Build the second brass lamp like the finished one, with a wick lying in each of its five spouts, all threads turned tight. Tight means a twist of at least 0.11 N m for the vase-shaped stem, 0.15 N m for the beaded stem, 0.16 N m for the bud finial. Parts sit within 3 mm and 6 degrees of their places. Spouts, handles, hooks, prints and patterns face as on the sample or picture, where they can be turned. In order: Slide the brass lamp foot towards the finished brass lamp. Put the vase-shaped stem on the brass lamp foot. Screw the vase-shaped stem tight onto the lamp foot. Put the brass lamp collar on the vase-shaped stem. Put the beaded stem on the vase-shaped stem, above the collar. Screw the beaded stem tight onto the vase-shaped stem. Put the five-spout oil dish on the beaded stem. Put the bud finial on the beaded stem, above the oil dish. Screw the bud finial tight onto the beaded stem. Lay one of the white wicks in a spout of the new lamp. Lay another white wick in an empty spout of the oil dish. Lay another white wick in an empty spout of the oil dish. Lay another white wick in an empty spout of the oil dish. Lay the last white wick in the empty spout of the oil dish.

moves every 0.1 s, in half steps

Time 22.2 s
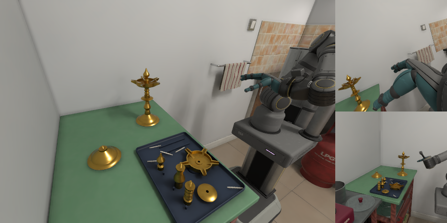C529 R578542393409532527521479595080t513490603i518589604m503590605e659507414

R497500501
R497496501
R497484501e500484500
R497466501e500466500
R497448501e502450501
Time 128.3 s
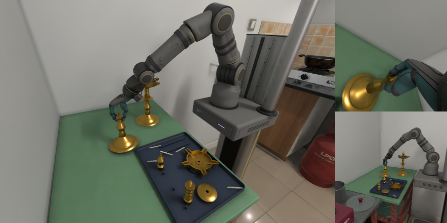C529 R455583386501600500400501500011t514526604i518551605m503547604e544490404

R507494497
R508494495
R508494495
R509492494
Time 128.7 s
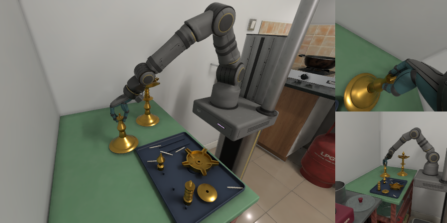C529 R456583385501600500400501500011t514525604i518551605m503548605e545490403

R508492495
hold
R504490498t499524491i499482493m501492496
hold
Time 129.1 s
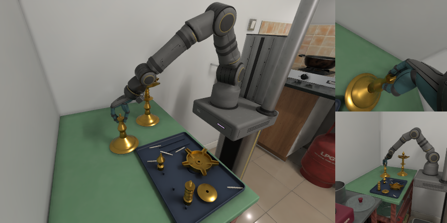C529 R457583385501600500400501500012t514525604i519551605m503548605e545490403

hold
hold
hold
R500498500t500513496i498492497m500496498
Rt501500500i499500500m500499500
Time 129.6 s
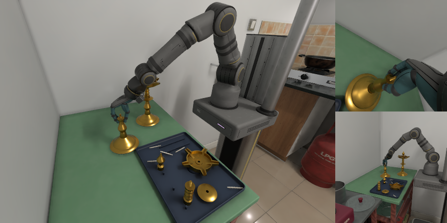C529 R457583385501600500400501500012t513525604i520551605m503548605e545490403

Rt500499500i500501500m500501500
Rt500499500i501502500m500503500
Rt500500499i501503500m500504500
Rt500500499i500503500m500504500
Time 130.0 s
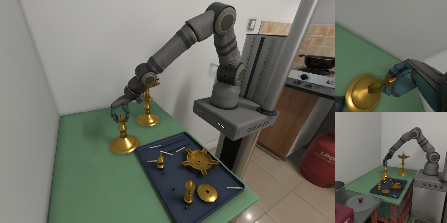C529 R457583384501600500400501500019t513520605i520553605m503550605e545490403

Rt500495499i499509500m500511500
Rt500491500i499511500m500513501
Rt500491500i498509500
Rt500497500
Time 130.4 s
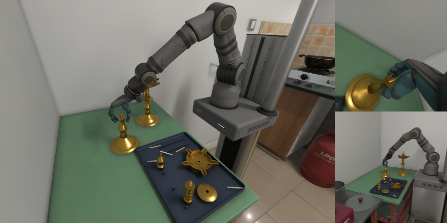C529 R457583384501600500400501500037t513513604i519563605m503562605e545490403

Rt500501500
hold
hold
Rt500501500
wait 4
R497500501
hold
hold
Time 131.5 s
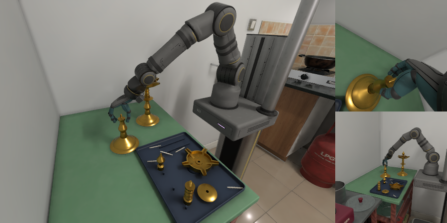C529 R457583384501600500400501500038t513514604i518565605m503564606e545490403

hold
Rt500503500i500497500m500497500
R499500502500498500500t500505500m501498500
R500498500500490500500t501517497i499489498m501494498
R500494500500480500500t500502500i500498500m500498500
R500490500500470500500i500501500m499500500
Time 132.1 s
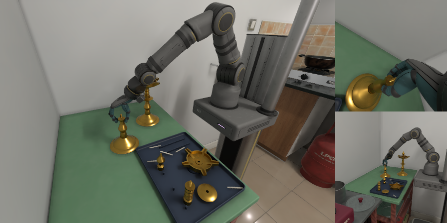C529 R457583384501600500400501496024t513521604i517557605m504559605e544490405

R497488501499464502500t499496501m500502501
R499488502499462502500t499497500
R500490500499464502500t499498500
R500490500500464500500
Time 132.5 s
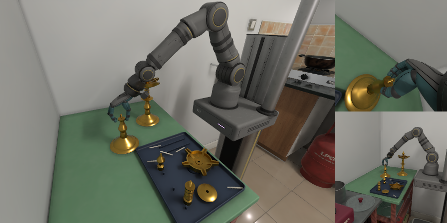C529 R457582384500600500403500477032t513516605i518561605m504561605e541488414

R500492500500468500500t500501500
R500494500500478500500
hold
Rt500501500
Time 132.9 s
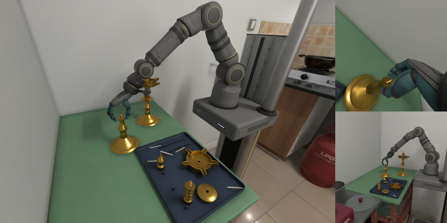C529 R457580384500600500408500461032t513517605i518561605m504561605e539488422

R500500500
hold
Rt500503500i500498500m500497500
Rt500505500i500496500m500495500
R501500498t500501500i500496500m500495500
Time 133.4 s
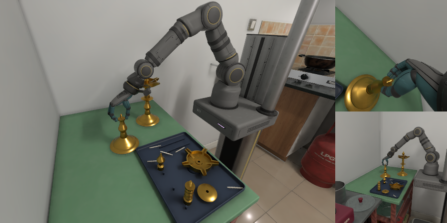C529 R457580384500600500408500461028t513518605i518559605m504559606e539488422

R501500498500502500500i500496500m500494500
R501500498t500499500i500496500m500494500
Ri500496500m500497500
R502500501500502500500t501507499i500498500m500498499
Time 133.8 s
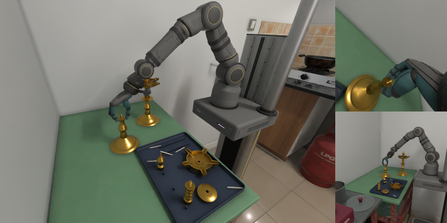C529 R457580384500600500408500461025t512517605i518556606m504554606e539488421

R502500501500504500500t502516497i500493498m500496498
Rt503524493i499488496m500493497
Rt503523493i499486495m500492496
R500502500500506500500t502516496i499491497m500494497
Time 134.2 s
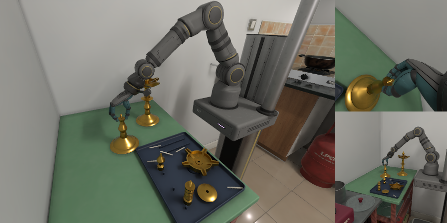C529 R458580384500600500407500463022t512521604i517555605m503554605e540488420

R501502498500530500500t503515496
R501502498500558500500t503516496i500490497e533504414
R499500497500572500500t504519494i500489496m501493497
R498500499500556500500t506521494i499488496m501491497
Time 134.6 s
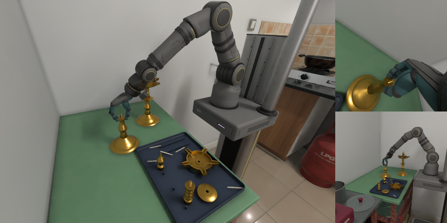C529 R458581384500600500400500492022t508521604i518554605m504556605e544488410

Rt508521493i499488496m500489496
Rt510521493
R499500502500504500500t512521493
hold
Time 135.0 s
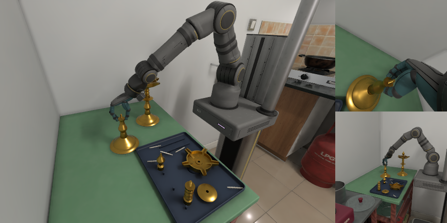C529 R458581383500600500400500500021t507521604i518554605m503556606e546489405

hold
Rt509515496i499492497m500492497
R499498502500496500500t503505499i500498499m500498499
R501498503500478500500t500499500i500501500m500501500
R501498503500456500500t500499500i500502500m500501500
R500500504500440500500t501499500i500502500m500502500
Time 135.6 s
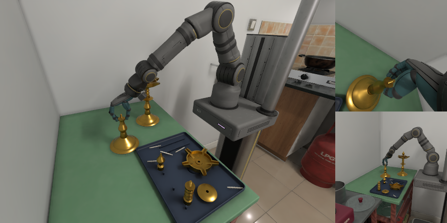C529 R458581383500600500401500489025t506519604i519556605m503558606e544488409

R500498504500438500500t501498500i500502500m500502500
R498498503500454500500t500497500i500503500m500503500
R500496500
hold
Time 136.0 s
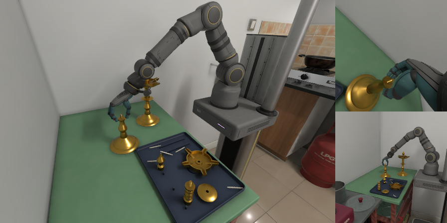C529 R458580384500600500408500461030t507517604i519559605m503561606e539488422

Rt503500501m500501500
Rt504501501i499501501
Rt506503501i499499501m500496500
Rt504506500i499496500m500494499
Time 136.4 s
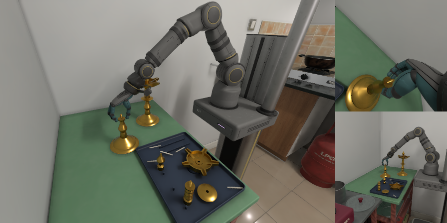C529 R458580384500600500408500461030t510517605i518560605m503561606e539488423

Rt502506500i500494500m500494500
R499500502500502500500t501503500i500494500m500494500
Rt501505499i500497499m500499499
R500500500t502516496i499492497m501496498
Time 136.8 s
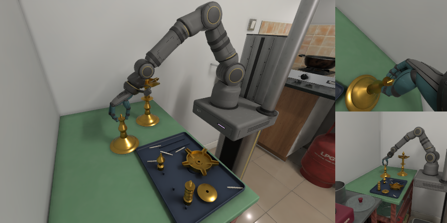C529 R458580384500600500408500461024t512519605i518556606m503556606e539488423

R500500500500502500500t503526491i499486494m501493496
Rt503528490i499483494m501491497
R498498499500504500500i499483494m500490497
Rt504527490
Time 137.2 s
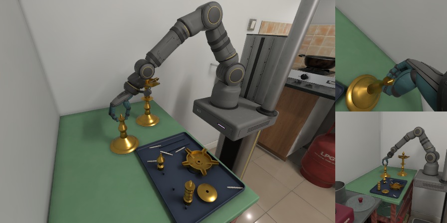C529 R458580384500600500407500462021t511522604i518555605m504556605e539488422

hold
R499500502499502502500m501491496
R499500502500508500500
R500502500500532500500e517498454
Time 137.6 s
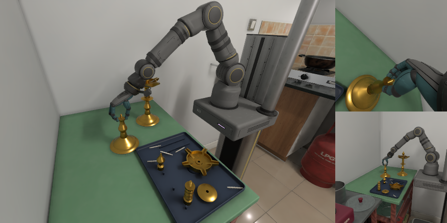C529 R458580384500600500407500464021t511521604i518555605m503555605e540488421

R498502499501560498500
R498500499500572500500e532506409
R498498499499554502500t508527489
hold
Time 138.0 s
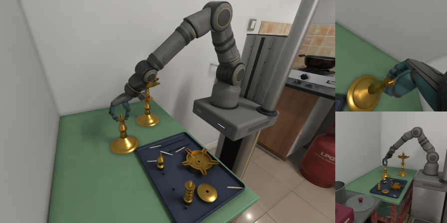C529 R458581383500600500400500496021t506522604i518554605m504557605e544488409

Rt512527490i499485495m499488496
hold
Rt514527490i499486495
Rt510519495i499491497m500492497
Rt502505499i500498499m500498499
R498498503501500498500t500499500i500501500m501501500
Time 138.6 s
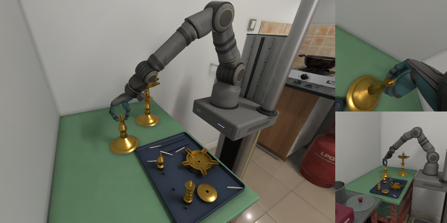C529 R458580383500600499400500499022t505521604i519554605m503557605e545488407

Rt500499500i500502500m500501500
R499498502500498500500t501499500m500502500
R499494502t501498500i499502500m500503500
R500486500500498500500t503494500i499507500m500507500
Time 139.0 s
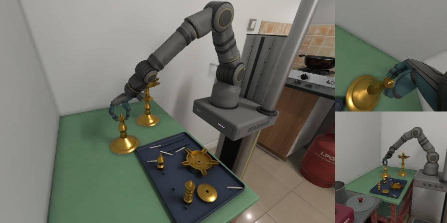C529 R458580383500600500400500499026t505519604i519556605m504559605e544488408

R500464500t505489500i499514500m500511500
R505452492t505486500i500517500m500515500
R518460469t504484500i500518500m500517499
R535484442t503483500i500518500m500518500
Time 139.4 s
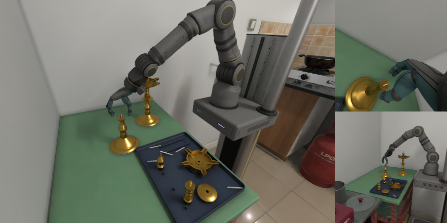C529 R458575383500600500400500498052t510507604i518571605m504573606e547486410

R555510417t502485499i500515499m500514500
R570524405
R582532401
R587534404
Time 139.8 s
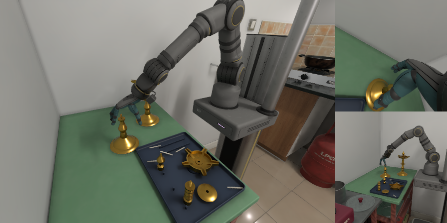C529 R469577367500600500400500498080t513490603i518589604m504589606e552486403

R592536407
R595534414500504500500
R600536417500512500500
R602536422500522500500
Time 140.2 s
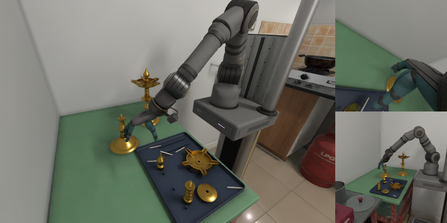C529 R485583352500600500400500501080t513490603i518589604m504589605e560488394

R607536426500528500500
R608536431500534500500e541530455
R610538435498536499500
R613540439498538499500
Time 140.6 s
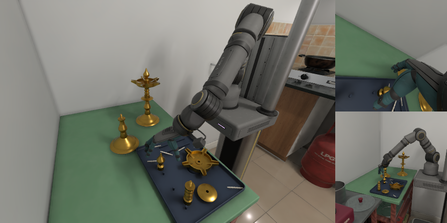C529 R504589339499600500402499519080t513490603i518589604m504589605e568493386

R615540446498538499500
R618542449500536500500
R616544455500534500500
R609546463501532498500
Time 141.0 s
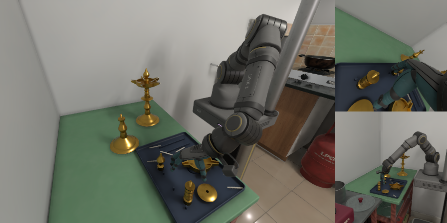C529 R524596330499600500408499540080t513490603i518589604m504589605e575501379

R588546473501526498500
R563540483500518500500
R533526493
R514510500498504499500
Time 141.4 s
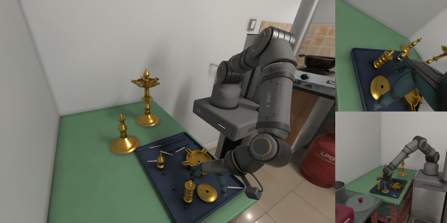C529 R537603326499600500414499551080t513490603i518589604m504589605e579508374

R502500501
hold
hold
hold
hold
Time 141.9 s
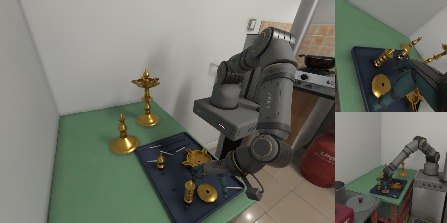C529 R537604326500600500414500551080t513490603i518589604m504589605e579508374

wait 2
R499514502t500508501i500496501m500496500
R501528503t500510501i500495501m500495500
R501538503i500495501
R501536503500498500500t500506500i500495500m500496500
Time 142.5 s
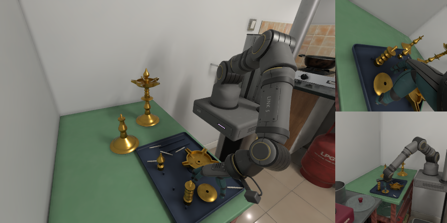C529 R537607326500600500414500551073t513499604i518584605m504585605e579510373

R499524502t500506500i500495500m500496500
Rt500507500i500496500m500495500
Rt500507500i500496500m500495500
Rt500507500i500496500m500495500
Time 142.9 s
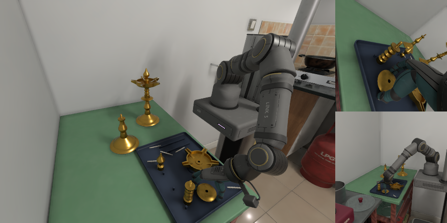C529 R537610326500600500414500551061t513506604i518578605m504580605e579511372

Rt500506500i500496500m500495500
Rt500501500i500501500m500495500
Rt500503500i500499500m499500500
R499498502t500508500i500496500m500499500
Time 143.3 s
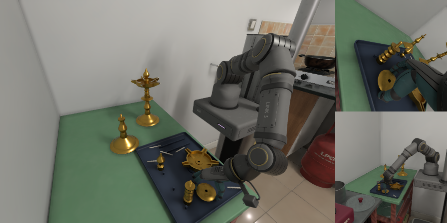C529 R537610326500600500414500551058t513507604i518577605m503577605e579511372

R499492502t500512500i500493501m500498500
R499484502t501512499i500493500m500496499
R499470502i499492500
R499464502
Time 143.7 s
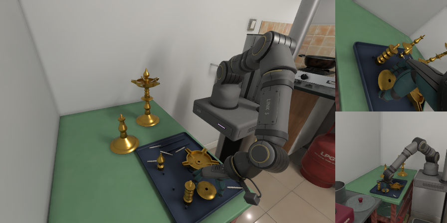C529 R537608327500600500414500551055t513509604i518576605m503577605e579510373

R499470502
Rm501496500
hold
R497498501
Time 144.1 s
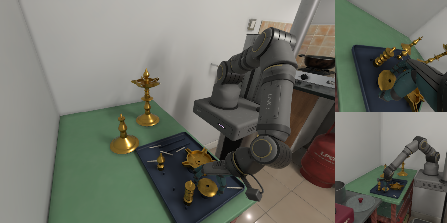C529 R537605327500600500414500551055t513509604i518576605m504577605e580508374

hold
hold
hold
R492480516501500498500
R481460533
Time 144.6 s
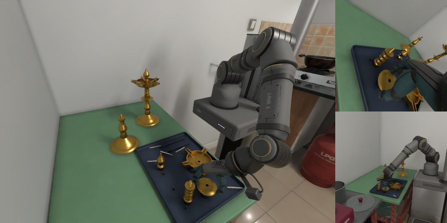C529 R537603327500600500414500551055t513509604i518576605m504577605e579507374

R463442557
R450436575t500512499
R436434585503500499500
R430436588
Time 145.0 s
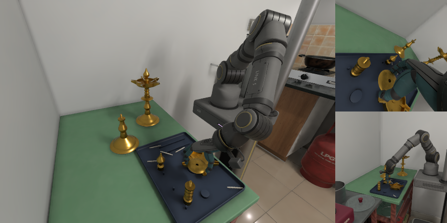C529 R528593340501600500414500550055t513509604i518576605m504577605e577497382

R422438588503498499500
R417442585
R412444582503498499500
R410446578504500498500
